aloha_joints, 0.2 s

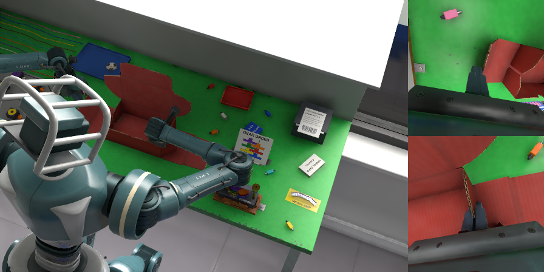R joints 77 39 -95 119 -136 79 -95, 464 -114 18, 50 1 -86, 3 -100 0, 2. L joints 100 58 -108 107 -78 69 -133, 442 225 66, 1 -24 -97, 3 -97 24, 0. Torso joints 323. Base. Camera -507 -585 1511, 55 20 -81, 38 -93 3
[1.738, 1.008, -1.880, 1.864, -1.365, 1.205, -2.322, 0.00, 1.340, 0.677, -1.663, 2.073, -2.371, 1.381, -1.665, 0.02, 0.323, 0.000, 0.000, 0.000]

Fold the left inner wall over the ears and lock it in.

[1.713, 0.988, -1.838, 1.863, -1.310, 1.154, -2.319, 0.00, 1.321, 0.677, -1.681, 2.070, -2.416, 1.367, -1.650, 0.00, 0.322, 0.000, 0.000, 0.000]
